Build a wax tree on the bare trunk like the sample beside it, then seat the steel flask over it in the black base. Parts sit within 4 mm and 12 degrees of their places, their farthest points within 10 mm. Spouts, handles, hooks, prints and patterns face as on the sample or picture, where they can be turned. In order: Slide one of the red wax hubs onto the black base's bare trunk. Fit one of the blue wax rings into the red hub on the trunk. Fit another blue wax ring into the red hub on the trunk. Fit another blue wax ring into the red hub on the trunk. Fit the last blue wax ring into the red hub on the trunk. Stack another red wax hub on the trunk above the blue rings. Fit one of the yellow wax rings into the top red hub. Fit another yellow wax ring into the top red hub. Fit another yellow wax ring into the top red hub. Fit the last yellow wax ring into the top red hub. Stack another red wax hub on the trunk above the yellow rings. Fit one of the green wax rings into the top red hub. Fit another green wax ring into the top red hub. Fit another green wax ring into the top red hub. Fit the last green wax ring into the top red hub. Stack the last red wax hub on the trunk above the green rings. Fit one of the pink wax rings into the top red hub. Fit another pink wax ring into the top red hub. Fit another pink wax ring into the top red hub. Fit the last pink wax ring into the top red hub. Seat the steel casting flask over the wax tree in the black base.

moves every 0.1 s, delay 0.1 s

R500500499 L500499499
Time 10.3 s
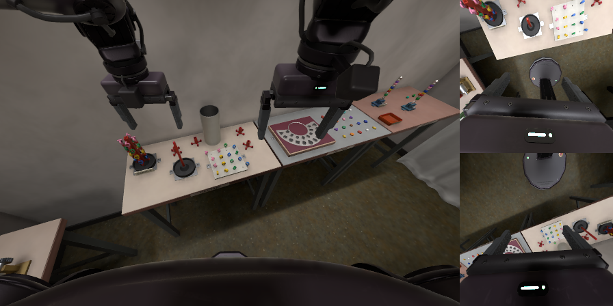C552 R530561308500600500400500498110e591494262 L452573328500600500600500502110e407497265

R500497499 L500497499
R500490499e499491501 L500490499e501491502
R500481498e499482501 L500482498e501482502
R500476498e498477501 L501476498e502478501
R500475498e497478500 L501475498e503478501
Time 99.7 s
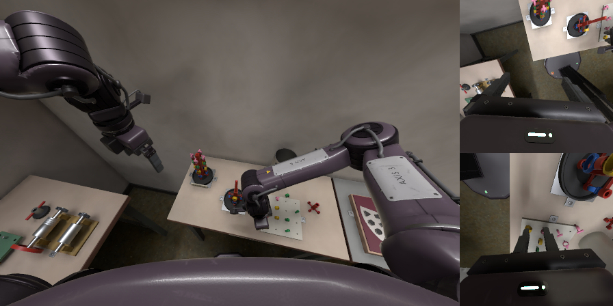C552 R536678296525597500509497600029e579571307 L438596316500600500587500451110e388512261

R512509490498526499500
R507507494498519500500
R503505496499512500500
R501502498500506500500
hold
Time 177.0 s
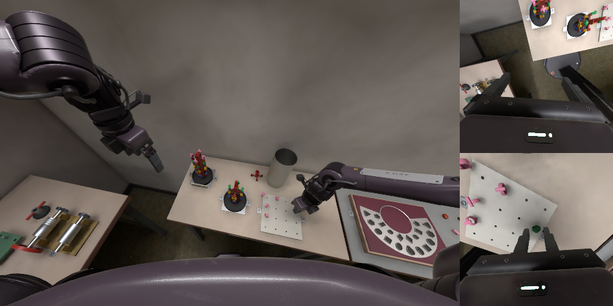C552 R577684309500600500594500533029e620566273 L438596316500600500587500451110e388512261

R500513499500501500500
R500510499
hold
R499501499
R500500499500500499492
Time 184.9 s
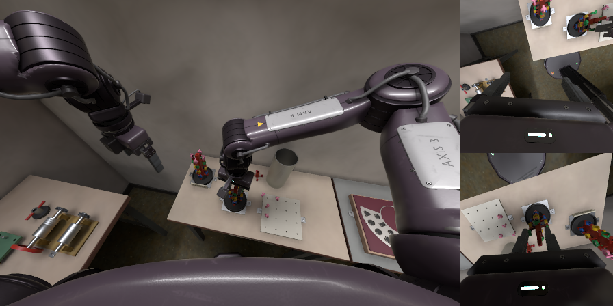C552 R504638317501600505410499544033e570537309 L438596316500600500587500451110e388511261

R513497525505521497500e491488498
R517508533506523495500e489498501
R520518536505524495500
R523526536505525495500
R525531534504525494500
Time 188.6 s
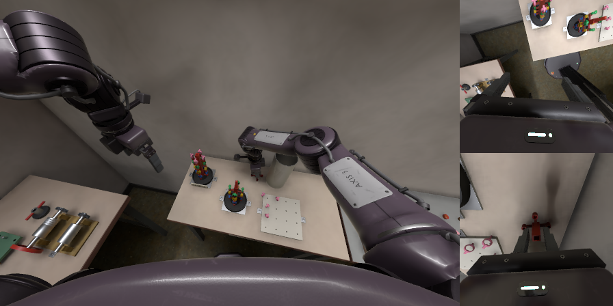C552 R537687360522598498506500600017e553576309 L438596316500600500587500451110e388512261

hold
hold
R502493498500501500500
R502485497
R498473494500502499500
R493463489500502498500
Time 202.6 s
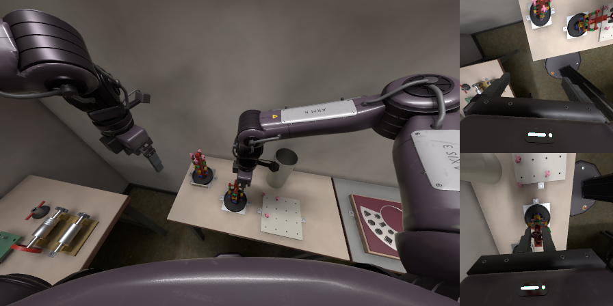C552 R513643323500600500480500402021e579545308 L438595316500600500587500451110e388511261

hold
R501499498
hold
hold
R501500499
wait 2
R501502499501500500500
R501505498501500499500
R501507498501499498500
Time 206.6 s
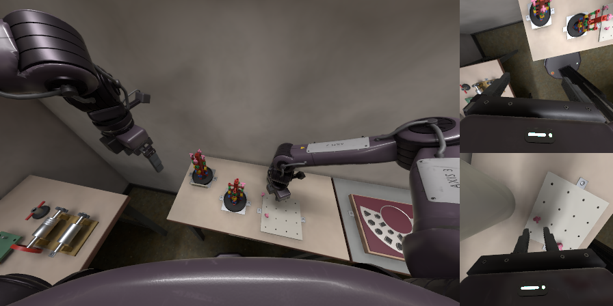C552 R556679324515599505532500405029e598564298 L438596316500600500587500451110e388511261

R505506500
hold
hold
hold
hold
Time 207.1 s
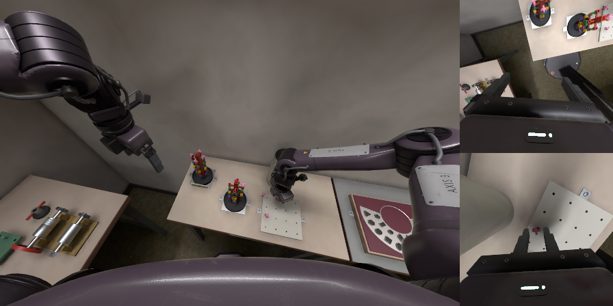C552 R558682325516599506533500406029e599565298 L438596316500600500587500451110e388511261

hold
hold
R499499499
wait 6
R500501499503498501500
R500503499506497502500
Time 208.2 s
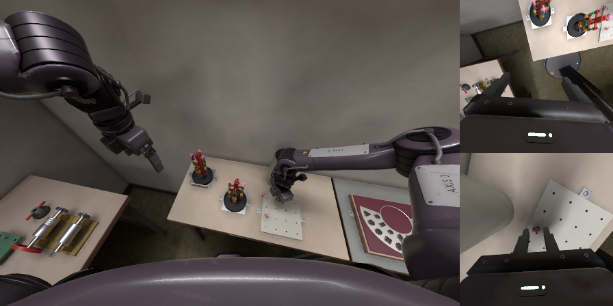C552 R558682325515599508534502406029e599565297 L438596316500600500587500451110e388511261

R501505499510496504500e515505487
R501506500513495505500e521510480
R501508499510496503500e514511485
R501509500506498502500
R500510500
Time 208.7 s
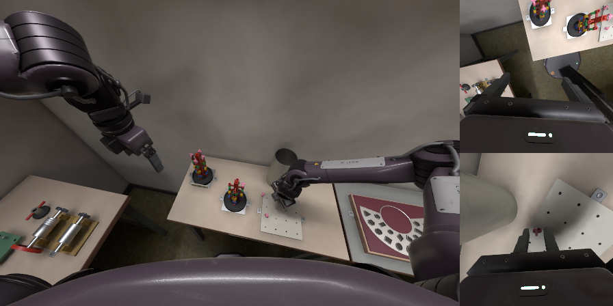C552 R557685325509597524540519410029e606569291 L438596316500600500587500451110e388511261

R500510499
R499505500
hold
hold
R500500498500500500491
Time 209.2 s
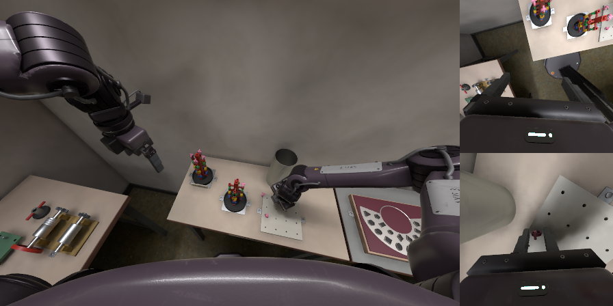C552 R558689325508596525540520411029e606570290 L438596316500600500587500451110e388511261

hold
hold
hold
hold
R500499499
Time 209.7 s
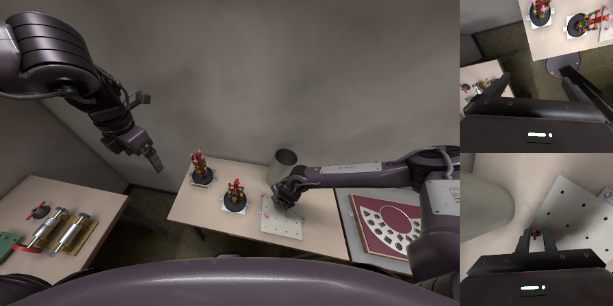C552 R558689325508596525540520410021e606570291 L438596316500600500587500451110e388511261

hold
hold
R500493499
R499487500
R499483500
R497481500500497500500
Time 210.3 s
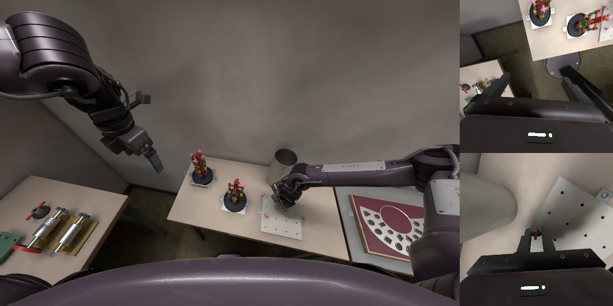C552 R557683325508596526540520411021e608568290 L438596316500600500587500451110e388511261

R490475502500492500500
R481468504501488500500
R472465507501483499500e492483511
R465466508500480499500e484481517
R459467508500478499500
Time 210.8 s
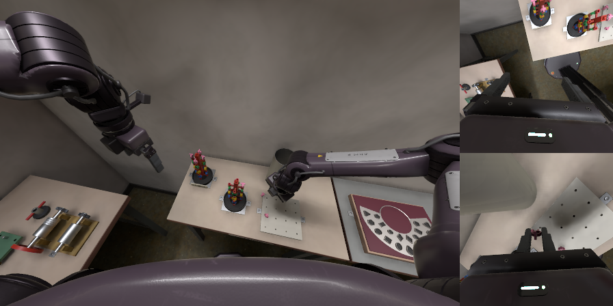C552 R543666329501596528565521427021e605560293 L438596316500600500587500451110e388511261

R457468507500476500500
R457470506500476500500
R458470505500477500500
R458470503499478500500
R458471502499479501500e476483513
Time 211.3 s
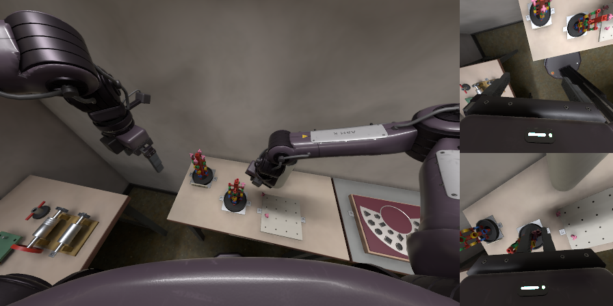C552 R519649332489596525590520462021e594552301 L438596316500600500587500451110e388511261

R462475500500482501500
R468480499500485501500
R480489498500488500500
R490497497500492500500
R497500498500496501500
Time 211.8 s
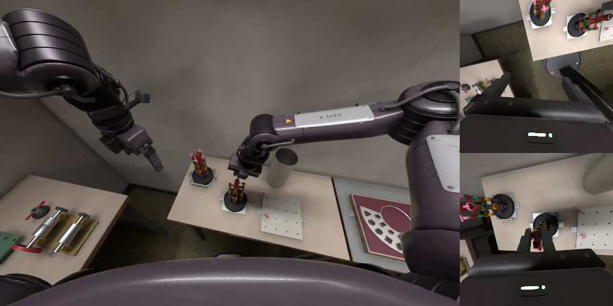C552 R507642332483596521597520484021e586546305 L438595316500600500587500451110e389511261

hold
hold
hold
hold
hold
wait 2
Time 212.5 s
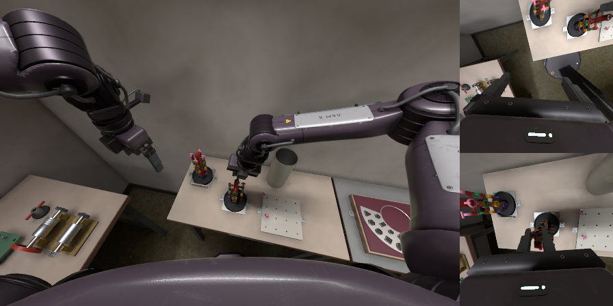C552 R507642332483596521596521484021e586547305 L438595316500600500587500451110e389511261

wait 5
R502502498499500498500
R502504498498500497500
R501506498498499497500
R501506499499499497500
R501506499
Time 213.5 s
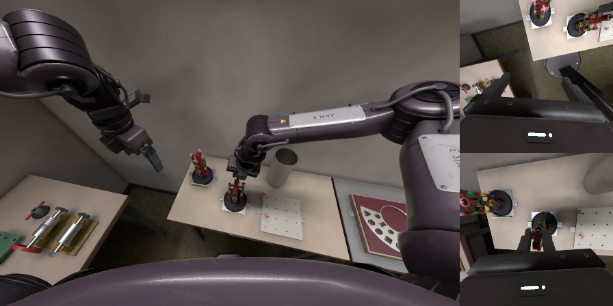C552 R507645331487597518598516484021e583547307 L438595316500600500587500451110e389511261

R501505499
R501504498
R501504499
hold
R501500499
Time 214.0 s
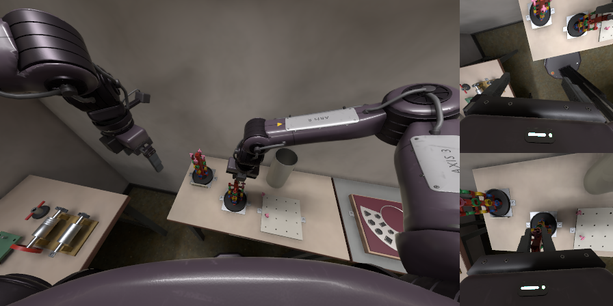C552 R507647332487597519598516484021e582549307 L438595316500600500587500451110e388511261

hold
hold
R501500499500500500512
hold
hold
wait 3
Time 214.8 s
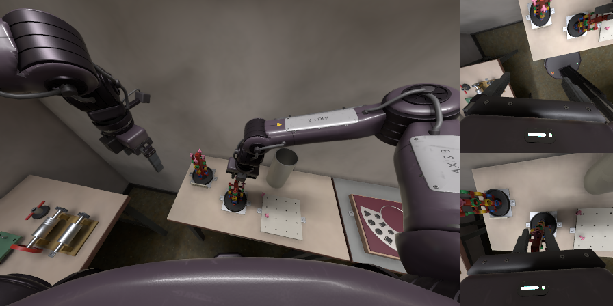C552 R507647332488597518598515484033e582549307 L438595316500600500587500451110e389511261

hold
hold
R501493500
R503487501500499500500
R507483502499496500500
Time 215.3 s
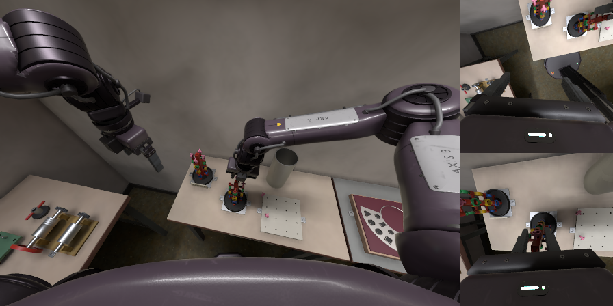C552 R508646332487597518598515485033e583547306 L438595316500600500587500451110e389511261

R513481503498493499500
R522489502496490498500
R531501500495488498496e517495491
R537516496494486498500
R540528493493483497500
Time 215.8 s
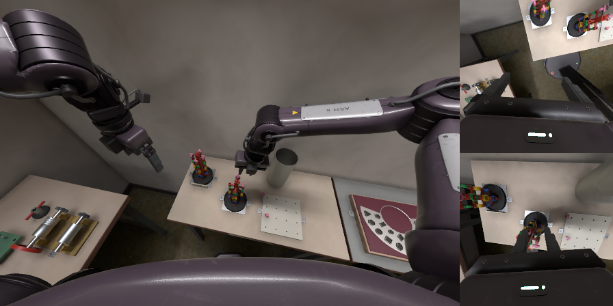C552 R519642333488599510599512501033e592545302 L438596316500600500587500451110e389511261

R538538489493480495500
R532543488494478494500
R525546490497476494500
R521547494499474494500
R517544499502478496500e492528505
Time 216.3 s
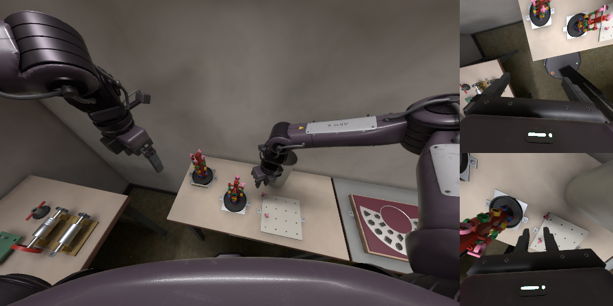C552 R537668328498600496589504545029e591553303 L438596316500600500587500451110e388511261

R513539503504484498500e502532498
R509528503503491500500e501525498
R504518502e499516499
R501508500e498510500
R500501499501500500500e499504500
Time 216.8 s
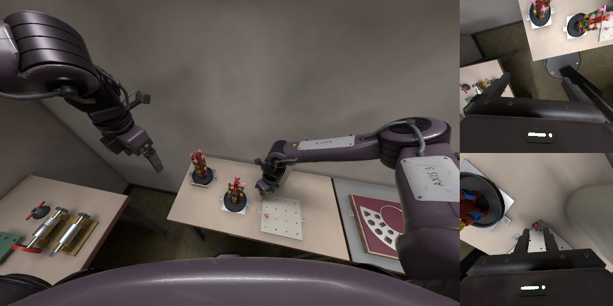C552 R541682330500600499581501558029e591565302 L438596316500600500587500451110e388511261

Re500501500
hold
hold
hold
hold
hold
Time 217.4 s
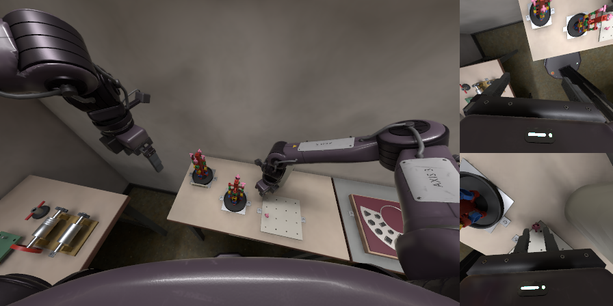C552 R541681330500600500581500558029e592564302 L438595316500600500587500451110e388511261

R499503500500501500500
R499508500
R499513500500501500500
R500515500500502500500
R500513499
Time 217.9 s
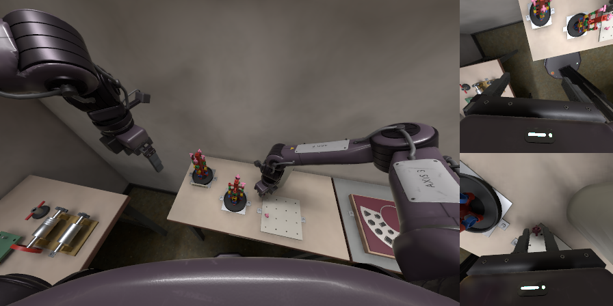C552 R541687330500600500583500556029e590568303 L438595316500600500587500451110e388511261

R500510499
hold
hold
R501499500500500500492
hold
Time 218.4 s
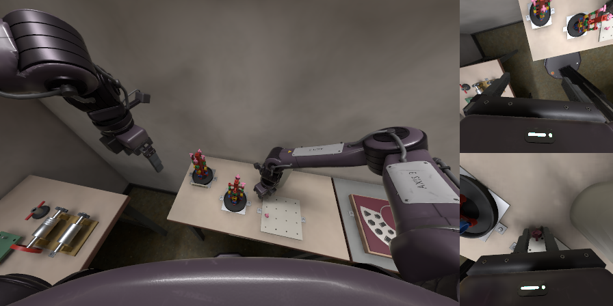C552 R541689330500600500583500556029e589570303 L438595316500600500587500451110e388511261

hold
hold
hold
hold
R500493499501500500500
R499485499
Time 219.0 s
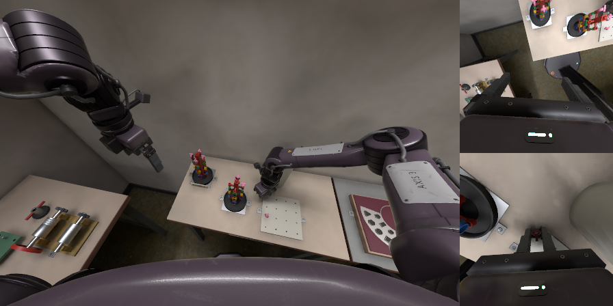C552 R541688330500600500583500556021e589569303 L438595316500600500587500451110e388511261

R499474499500499500500
R498465499500497500500
R492456501500495500500
R486452502500493500500
R481452503501491500500
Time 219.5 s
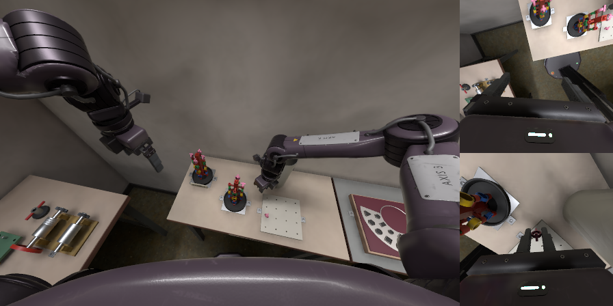C552 R537668331500600501579500562021e592558303 L438595316500600500587500451110e388511261

R478453504501488501500e489475505
R475455505501486501500e486474506
R473456505501484501500
R469458502501483502500
R466461498501482502500
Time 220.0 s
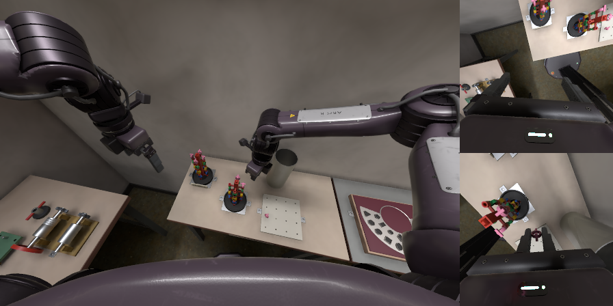C552 R520642334496600503556500583021e587545305 L438596316500600500587500451110e388511261

R463469493500482500500
R460479489499483499500
R461491486499486499500
R466502485499488498500
R477513487499489498500
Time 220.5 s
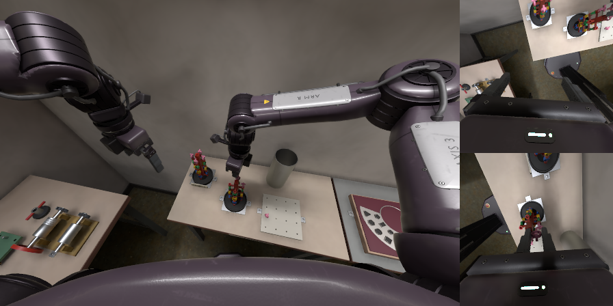C552 R500636327499600500530500595021e570540309 L438596316500600500587500451110e389511261

R488520491500490498500
R497519494500492499500
R501514496500495500500
R503507498
hold
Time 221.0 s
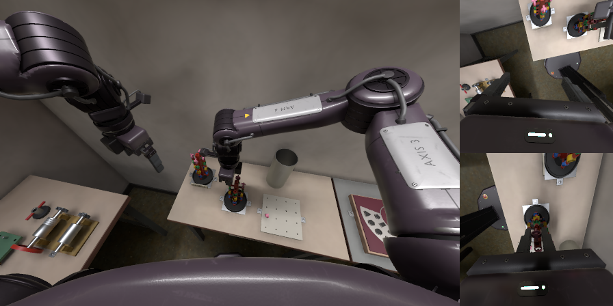C552 R499644325500600500520500598021e564544311 L438596316500600500587500451110e389511261

hold
hold
R501500499
R501500499
hold
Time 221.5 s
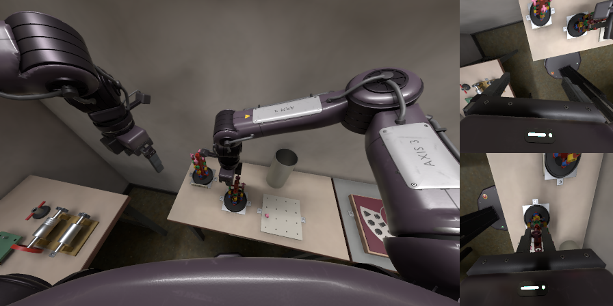C552 R499644326500600500520500598021e564544311 L438596316500600500587500451110e389511261

hold
R502503499502500500500
R502507500e497499500
R502508500502500500500e496500500
R502507500e497505501
R502507499
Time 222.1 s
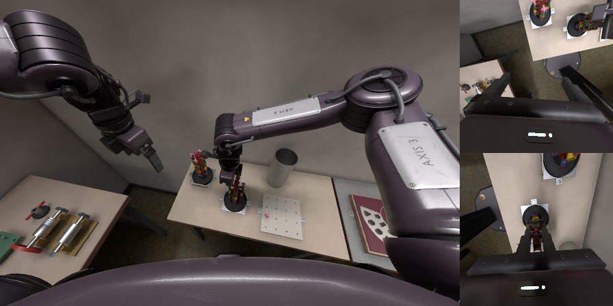C552 R499646326500600503520497598021e564544311 L438595316500600500587500451110e389511261

R502506499
hold
hold
hold
hold
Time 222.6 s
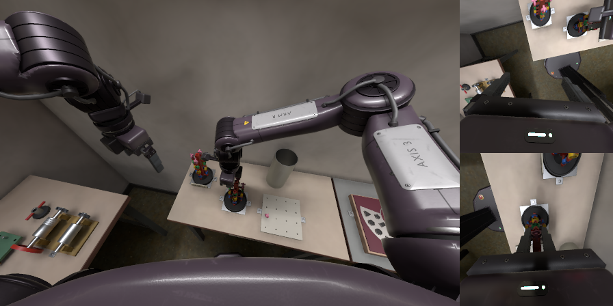C552 R499649326500600503520497598021e564546311 L438596316500600500587500451110e389511261

hold
hold
hold
R501500499500500500512
hold
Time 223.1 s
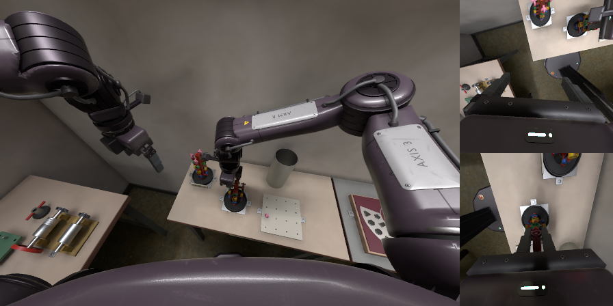C552 R499649326500600503520497598021e563546311 L438596316500600500587500451110e389511261

hold
R501499498
hold
R501499499
hold
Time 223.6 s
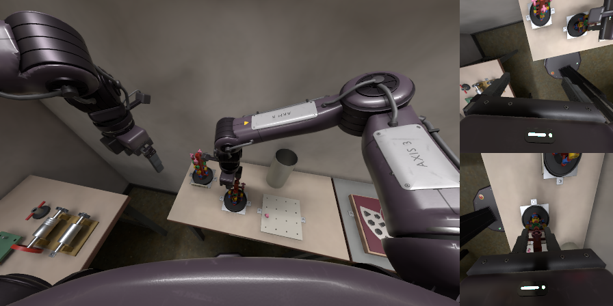C552 R499649326500600503520497598033e563546311 L438596316500600500587500451110e389511261

hold
R501495499500499500500
R501490499500497500500
R505482498500493500500
R511475496500488500500
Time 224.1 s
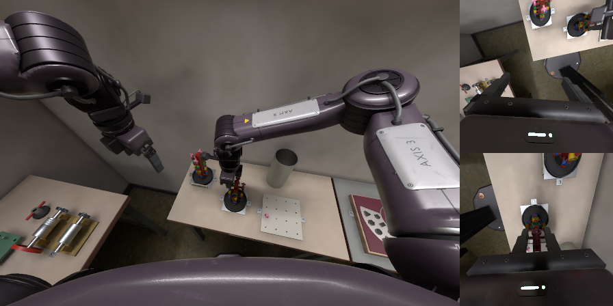C552 R500645326501600503515497599033e565543310 L438596316500600500587500451110e389511261

R524475493500483501500
R536482491499480502496
R546495488498478503500
R549507486498476504500
R547519482498477504500
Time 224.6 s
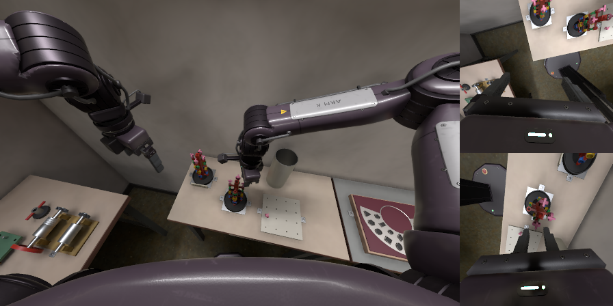C552 R519639321495600501476498597029e587537303 L438596316500600500587500451110e389511261

R543529479498479502500
R537536477499482500500
R531540477501485498500e519526492
R524545477502488496500e512538497
R519549480502490496500e505538501
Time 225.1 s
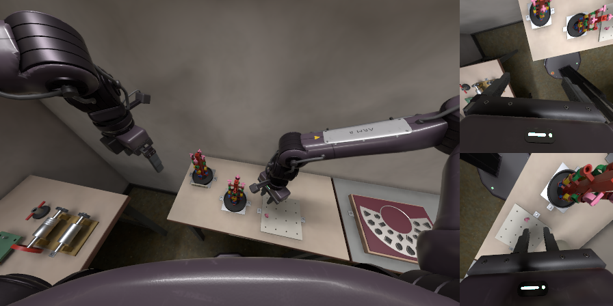C552 R538660309496600498447499585029e601550297 L438596316500600500587500451110e388511261

R513550486502493497500
R508547491501495498500
R504534495501497498500
R501520497
R500509499
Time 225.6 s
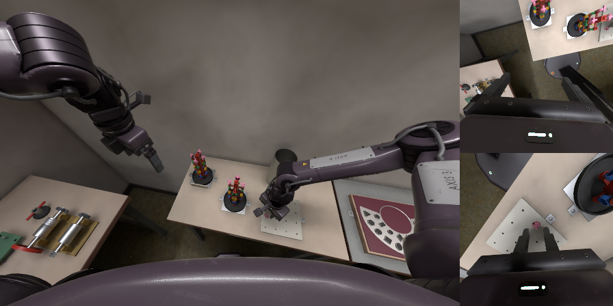C552 R542682305501600500440500580029e598563299 L438596316500600500587500451110e388511261

R500502499
hold
R500499499
R500499499500499500500
hold
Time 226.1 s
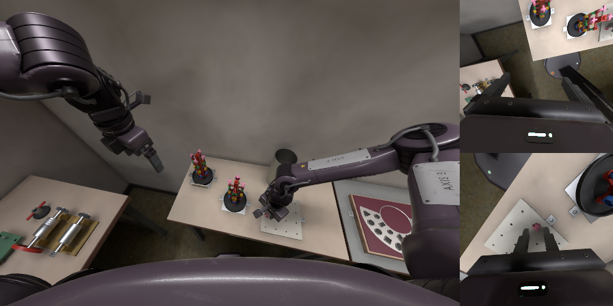C552 R542682305501600500439500579029e598563299 L438596316500600500587500451110e388512261

R500500499
hold
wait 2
R500501499498500498500
R500502499494499496500
R499504499491498494500
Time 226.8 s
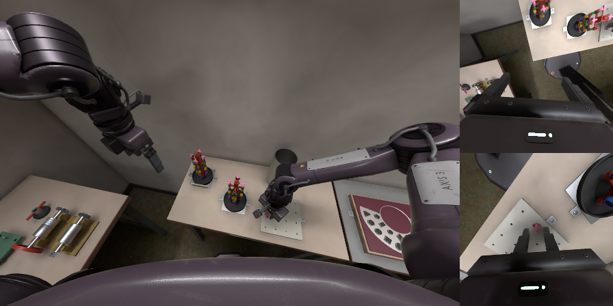C552 R542683305504600496439505579029e595564301 L438596316500600500587500451110e388511261

R498506498490498492500
R498508497492499494500
R499509498495499496500
R501510498
R501509498
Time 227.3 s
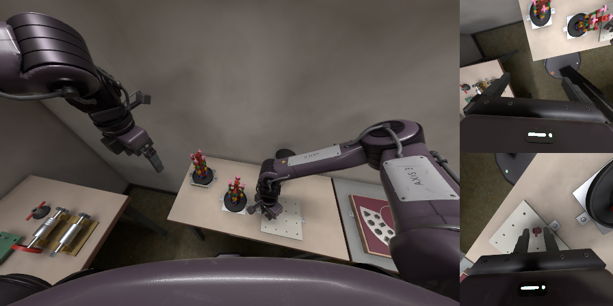C552 R541688304513598484438521576029e585568305 L438596316500600500587500451110e389511261

R501506499
hold
hold
R500499499500500500491
hold
hold
